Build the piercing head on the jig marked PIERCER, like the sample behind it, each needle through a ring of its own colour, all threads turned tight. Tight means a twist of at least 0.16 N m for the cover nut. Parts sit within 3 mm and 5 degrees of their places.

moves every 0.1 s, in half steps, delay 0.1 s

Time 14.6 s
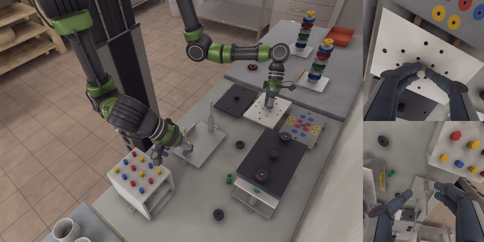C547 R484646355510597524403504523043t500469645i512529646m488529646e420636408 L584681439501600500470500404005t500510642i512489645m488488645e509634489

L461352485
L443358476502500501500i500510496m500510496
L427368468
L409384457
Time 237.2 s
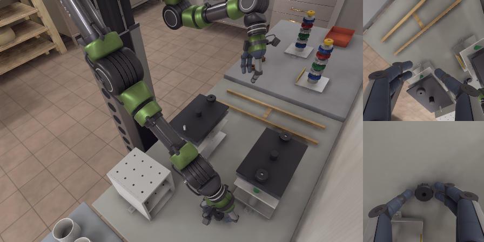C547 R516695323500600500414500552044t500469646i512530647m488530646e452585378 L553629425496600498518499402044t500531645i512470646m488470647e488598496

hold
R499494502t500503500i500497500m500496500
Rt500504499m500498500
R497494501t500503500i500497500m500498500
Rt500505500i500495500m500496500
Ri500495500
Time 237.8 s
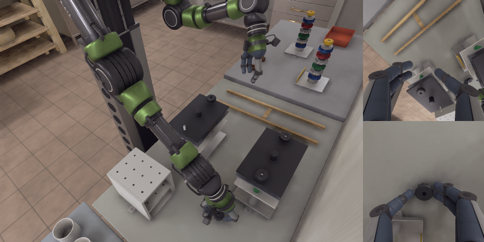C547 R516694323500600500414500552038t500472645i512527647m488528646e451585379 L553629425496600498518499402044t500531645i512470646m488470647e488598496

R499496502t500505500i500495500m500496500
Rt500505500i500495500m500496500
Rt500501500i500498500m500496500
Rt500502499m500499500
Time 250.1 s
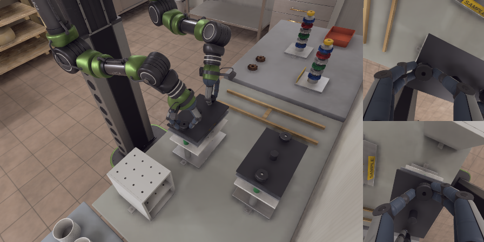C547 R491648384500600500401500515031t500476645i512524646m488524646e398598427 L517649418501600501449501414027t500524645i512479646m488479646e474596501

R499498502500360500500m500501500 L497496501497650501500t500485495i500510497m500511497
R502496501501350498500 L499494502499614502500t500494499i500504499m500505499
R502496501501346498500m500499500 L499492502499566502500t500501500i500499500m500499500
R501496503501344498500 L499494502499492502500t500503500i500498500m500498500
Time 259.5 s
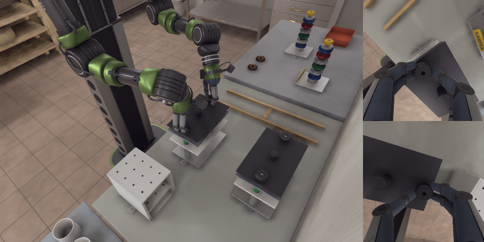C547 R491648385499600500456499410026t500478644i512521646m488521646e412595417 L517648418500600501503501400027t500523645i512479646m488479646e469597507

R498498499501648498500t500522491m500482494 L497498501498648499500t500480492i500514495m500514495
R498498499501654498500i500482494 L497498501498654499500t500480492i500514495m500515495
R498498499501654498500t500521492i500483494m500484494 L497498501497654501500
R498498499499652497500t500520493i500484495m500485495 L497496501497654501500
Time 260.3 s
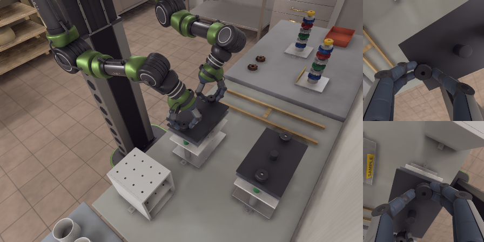C547 R491648384500600501402500521028t500476644i512521646m488521646e398598428 L517648418501600499404501473028t500524645i512479646m488478646e480593492

R499500502500402500500 L499498502501402503500t500502500i500498500m500498500
R499500502498370499500 L499498502501370503500
R501496503501354498500 L497498501499354502500
R501496503501348496500 L497498501498348499500t500500499
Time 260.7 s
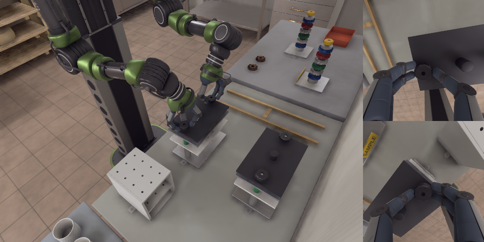C547 R490648385498600500406498465033t500474644i512523646m488524646e402597424 L517648418500600501434501425033t500526645i512477646m488476646e476595499

R501496503501346496500 L497498501498348499500
R499496502501348496500 L498498499498350499500
R499496502501364498500t500503501i500497500m500497500 L499498497496366500500t500502501
R499496502503406499500t500499501 L499498497496408500500t500494499i500506499m500506499
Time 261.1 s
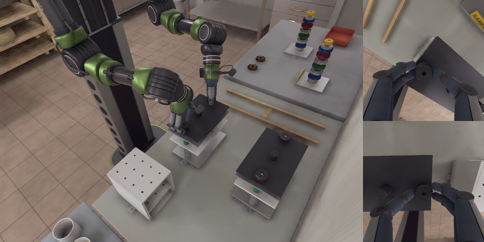C547 R491648385500600499461499408032t500474645i512523646m488523646e412595417 L517648418500600502509502400034t500527644i512477646m488476646e468597507

R499498502502464501500t500505499i500495499m500495499 L499498497496464500500t500483495i500513496m500513496
R499500502502534501500t500516494i500488496m500489496 L497498501498534499500t500474490i500520493m500521493
R499500502500590500500t500526489i500480492m500481493 L496498500499590497500t500477490i500520492m500521492
R499498502500628500500m500481493 L496498500499626497500t500476490i500521492m500522492
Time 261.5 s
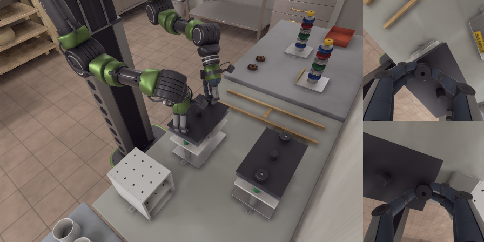C547 R491648385500600500462500408026t500477644i512520646m488521645e412595417 L517649418500600501510501400026t500522644i512480646m488479646e468597507

R499498502500644500500t500525490i500479493m500480493 L496496500498644499500
R499496502501652498500m500480493 L497496501498652499500i500520493
R500496500501652498500t500524490 L497496501497654501500i500519493m500520493
R498498499501652498500i500480492 L497496503497654501500
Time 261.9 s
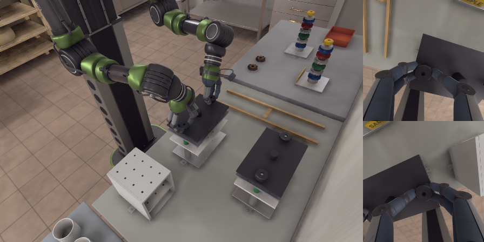C547 R491648384498600500408498462026t500477644i512520646m488520646e402597424 L517649418502600500437501422026t500523644i512481646m488479646e475596500

R500496500500642496500t500518493i500485495m500486495 L497496503499644502500t500482493i500514495m500515495
R500496500498602495500t500506499i500495499m500495499 L497496503499604502500t500494499i500505499m500505499
R499496502498550495500t500499500i500501500m500501500 L497496503501550503500t500501500i500499500m500499500
R499498502499480497500t500498500i500502500m500502500 L497498501501480503500t500502500i500498500m500498500
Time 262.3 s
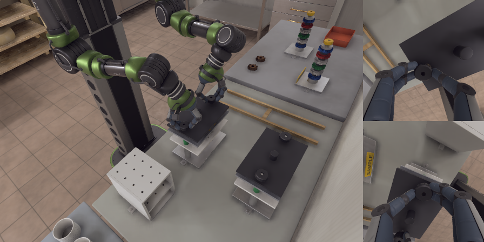C547 R491648384499600501402499520027t500476644i512521646m488521646e398598427 L517648418501600498404501472027t500523644i512480646m488479646e480593493

R499498502500420500500t500498500i500502500m500502500 L499498502501420503500
R499498502500378500500 L499498502500378500500
R501498503499358497500 L499498502499358502500
R500498504501350498500 L499498502499350502500
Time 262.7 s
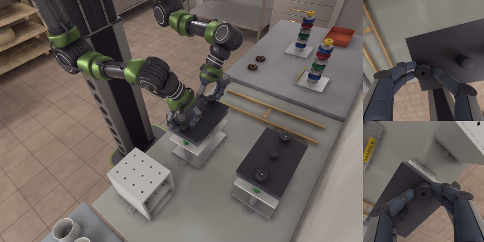C547 R490648385498600500404499472032t500474644i512523646m488523646e401597425 L517648418501600500429501430031t500526644i512478646m488477646e476595498

R501496503501346496500 L498498499497348501500
R499496502501346498500 L498498499498348499500
R500496500501352498500t500501499 L498498499498354499500
R499496502503386499500 L499496497496388500500
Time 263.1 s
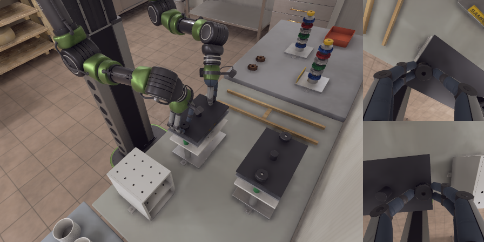C547 R490648385500600499455499411033t500474644i512523646m488523646e411595418 L517649418500600502502502400032t500526644i512478646m488477646e469597506

L499496497494432500500
hold
Lt500499500
R497498501500496500500t500501500 Lt500498500
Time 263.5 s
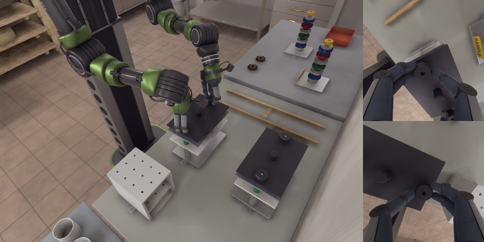C547 R491648385500600500483500401032t500474643i512523647m488523646e416594415 L517648418500600499531499405031t500525644i512477646m488476646e467597509

hold
R499500502t500501500
R499500502t500498502i500498500m500499500 Lt500501501i500499500m500499500
R499500502500502500500t500501502m500498500 Lt500495500i500506499m500506499
R499500502500508500500 L497498501502506501500t500484495i500514496m500514496
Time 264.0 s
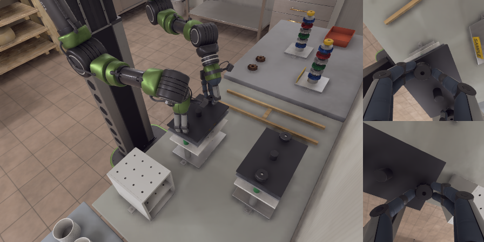C547 R491648385500600500484500401032t500474644i512523647m488523646e416594415 L517648417500600499531499405031t500524644i512477646m488476646e467597509

R499500502500540500500t500504501i500501500m500501501 L497500501503538499500t500475489i500522492m500522492
R499500502500582500500t500507498i500493498m500495499 L497500501501580498500t500477490i500520493m500519493
R497500501500618500500t500516493i500485495m500486495 L497498503501618498500t500482493i500516495m500515495
R498498499500640500500t500521490i500481493m500481493 L497498503499640497500t500485495i500514496m500513496
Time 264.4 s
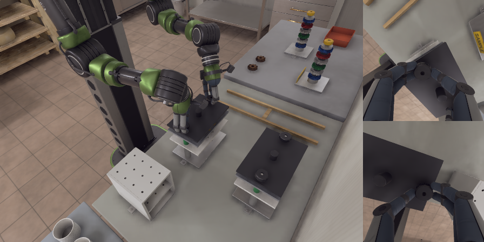C547 R491648385499600500460500408029t500477645i512522646m488523646e411595418 L517648417500600501508501400026t500521644i512479646m488479646e469597507

R498498499501648498500t500518493i500484495m500485495 L497498503498650499500t500483494i500516495m500515496
R499496502501652498500t500520492i500484495m500484495 L497498503496654499500t500480492i500517494m500516495
R499496502499652497500t500522492i500483495m500484495 L497498503497654501500t500479492
R499496502499650497500t500521492i500484495 L499498502497652501500t500481493i500516495m500515495
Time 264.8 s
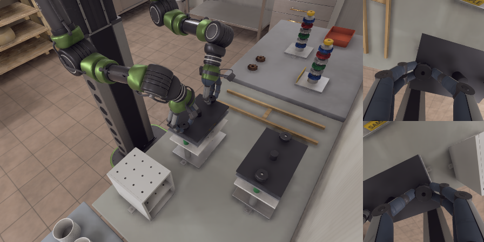C547 R491649384499600501411499454026t500477644i512520646m488520646e403597423 L517648418502600500444501417026t500522644i512480646m488479646e474596501

R500496500500620496500t500510497i500492498m500493498 L499498502499622502500t500491497i500508498m500507498
Rt500499500i500501500m500501500 Lt500501500i500499500m500500501
R499496502499508497500t500498500i500502500m500502500 L499498502499508502500t500502500i500498500m500498500
R501496503498442499500t500498500i500503500m500502500 L499498502500442500500t500503500i500497500m500497500
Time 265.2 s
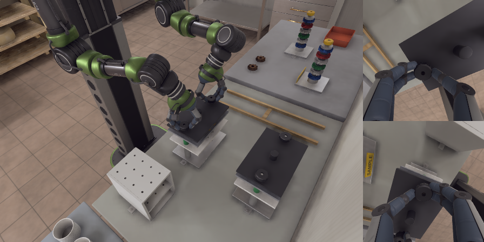C547 R491648384500600501402500522029t500475645i512521646m488522646e397598428 L517648418501600498403500474029t500524644i512478646m488478647e481593492

R499498502498394499500 L499500502502392501500
R499498502498364499500t500499500 L499498502501364503500
R499498502499352497500 L497498501499352502500
R501496503501346498500 L498498499499348502500
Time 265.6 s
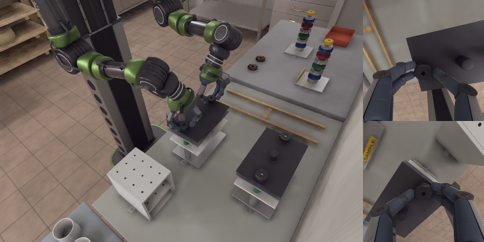C547 R490648385499600500405499470033t500473645i512523646m488523646e402597424 L517649418501600500430501428033t500526644i512476646m488476646e475596500

R501496503501346498500 L498498499497348501500
R499496502503348499500 L498498499497350501500t500499500
R499496502503372499500t500503501i500497500m500498500 L499496497496374500500t500501501i500501500m500501500
R499498502503416499500 L499496497496418500500t500492498i500508498m500507498
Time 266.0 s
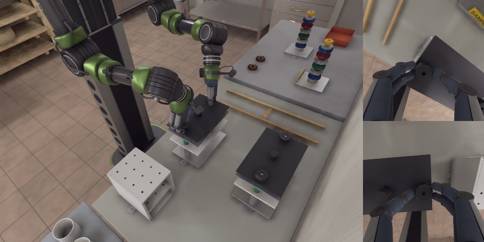C547 R491648385499600499448499415033t500473645i512524646m488523646e410596419 L517649418500600502494502400034t500527644i512476646m488476646e469597506

R499498502503478499500t500500501i500498500 L498498499496478499500t500482494i500515495m500515495
R499500502502546501500t500508497i500494498m500494498 L497498501498546499500t500474489i500521492m500522492
R499498502500600500500t500518493i500486495m500486495 L496498500499598497500
R499498502500632500500t500523490i500482493m500482493 L496498500499632497500t500477490i500520493
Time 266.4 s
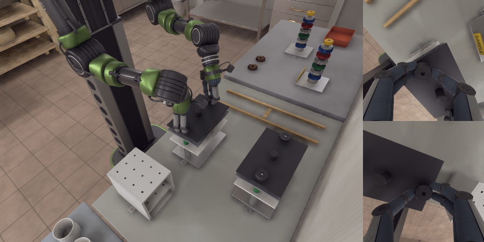C547 R491648385500600500466500406029t500476645i512521646m488522646e412595417 L517649418500600501514501401026t500522643i512480645m488479645e468597507

R499498502500646500500t500521491i500483494m500483494 L496498500498648499500m500520493
R499496502501652498500t500522491i500482494m500482494 L497496501498654499500
R500496500501654498500t500522491m500481494 L497496503497654501500
R498496499501652496500i500481494 L497496503497652501500
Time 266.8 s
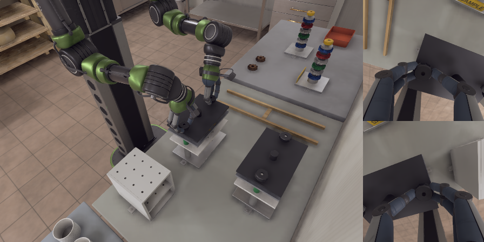C547 R491649385498600500415499447026t500477644i512520646m488521645e404597423 L517649418502600501450501413026t500522643i512480646m488479645e473596502

R500496500500636496500t500515495i500488496m500488496 L497496503497636501500t500484495i500513496m500513496
R499496502498594495500t500504499i500497499m500497499 L497496503499594502500t500496499i500503499m500503499
R499496502497536497500t500499500i500501500m500501500 L497496501499538502500t500501500i500499500m500499500
R499496502499466497500t500498500i500503500m500503500 L497498501500466500500t500502500i500498500m500498500
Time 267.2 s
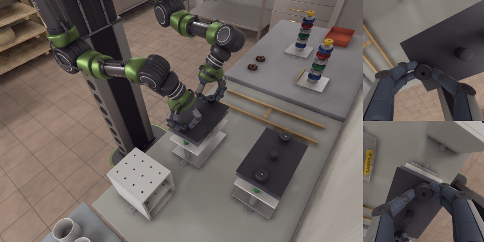C547 R491648384499600501402499517027t500476644i512520646m488521646e398598428 L517649418501600498405501469027t500523644i512480646m488479646e480593493

R499498502498410499500 L499498502500410500500
R499498502498374499500 L499498502501372503500
R501498503499356497500 L499498502499356502500
R501498503501348498500 L500498500499350504500
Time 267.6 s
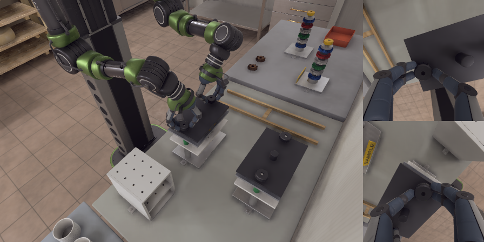C547 R491648384499600500401499487033t500474645i512523646m488523646e399597426 L517648418502600499419501442032t500526644i512477646m488477646e477595497

R501496503501346498500 L500498500499348502500
R501496503501348498500 L498498499497348501500
R499496502503356499500t500501499 L498498499497358501500t500498499
R499496502503396499500 L499496497496396500500
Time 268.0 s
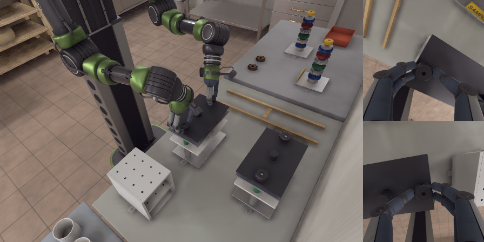C547 R491648385499600499441499419033t500474644i512523646m488524646e409596419 L517649418500600502486502401032t500526644i512478646m488477646e470597505

R499496504502438501500 L499496497
R499498504502474501500
hold
Rt500501501 Lt500500501
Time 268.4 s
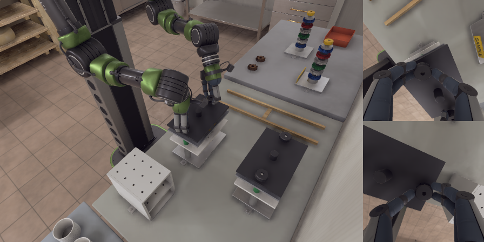C547 R491648385500600500483500401032t500474644i512524646m488524646e416594415 L517648417500600500531500405031t500525643i512477646m488476646e467597508

Li500501499m500502499
Rt500500502i500497501m500497501 Lt500500502i500499500m500499500
R497498501500502500500t500502501 Lt500499502
R497500501500512500500t500503499i500497499m500498499 L497500501500510500500t500498502i500499501m500498501
R499500502500548500500t500514495i500490496m500490496 L497500503501546498500t500497499i500503500m500503500
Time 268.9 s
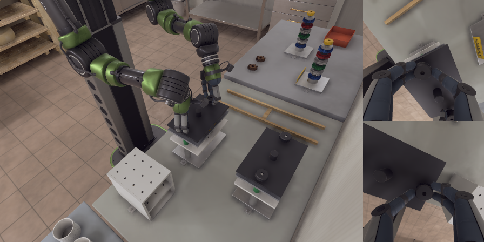C547 R491648385500600500483500401031t500475645i512523647m488523647e416594415 L517648417500600500531500405032t500525645i512476646m488475646e467597508

R500500500500590500500t500522490i500483493m500483493 L497500503501588498500t500488495i500511497m500511497
R500498500500624500500t500522491m500483494 L497500503499624497500m500510497
R500498500501642498500t500523490i500482494m500482494 L497498501498644499500t500489496i500508498m500507498
R498498499501650498500t500523490 L497498501497652501500t500486495i500509497m500508498
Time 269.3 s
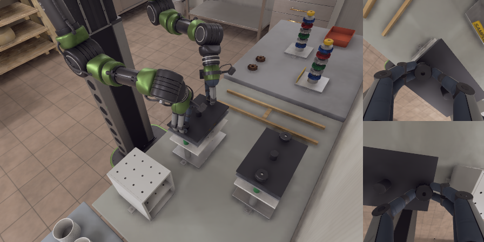C547 R491649385499600500441499419026t500478644i512521645m488521645e408596420 L517649418501600501487501401027t500523644i512479646m488478645e470597505

R498498499499654497500 L497496501497654501500t500483494i500511497m500511497
R498496499499652497500 L497496501497654501500t500480492i500514495m500513496
R498496499499648497500t500520492i500485495m500485495 L497496503497648501500t500482493i500512496m500512496
R500496500500612496500t500509497i500494498m500494498 L497496503499612502500t500492498i500505499m500505499
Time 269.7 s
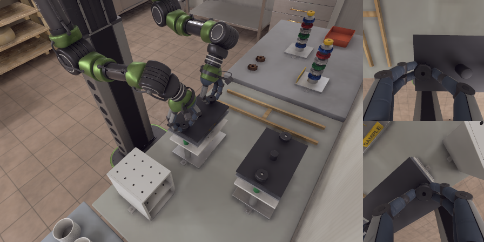C547 R491649384498600501401498487026t500478644i512521646m488521645e399598426 L517649418502600499419501442026t500523644i512479646m488479645e478594496

R499496502498562495500t500499500i500501500m500501500 L497496501499564502500t500501500i500499500m500499500
R499496502499492497500t500498500i500502500m500502500 L499496502501494503500t500502500i500498500m500498500
R499498502498430499500t500498500 L499496502501432503500t500502500i500498500m500498500
R499498502498386499500i500501500m500501500 L499498502502384501500
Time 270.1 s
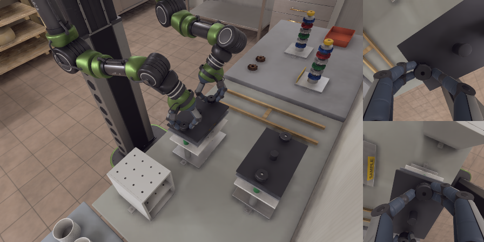C547 R491648384500600501402500521030t500476644i512523646m488523646e397598428 L517649418501600498404500473030t500524644i512477646m488477646e481593492

R499498502498362499500 L499498502500360500500
R499498502501350498500 L499500502500350500500
R501496503501346498500 L498498499497348501500
R501496503501346498500t500502500 L498498499497348501500
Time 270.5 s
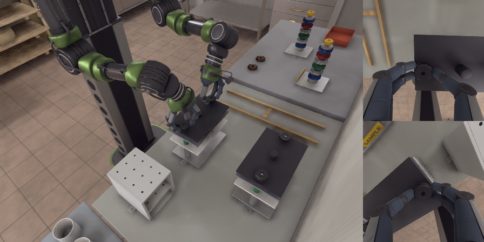C547 R490649385499600499415499448032t500474644i512523646m488523646e405597422 L517649418501600501450501414033t500526644i512477646m488476646e472596503

R499496502503350499500t500499501i500501501m500501501 L498496499497352501500t500502501m500499501
R499496502503380499500t500503500i500497500m500498500 L499496497496382500500t500501501
Rt500513496i500489497m500489497 L499496497t500493499i500505499m500505499
R499498502502492501500t500524490i500481493m500481493 L498498499496494499500t500482494i500513496m500514496
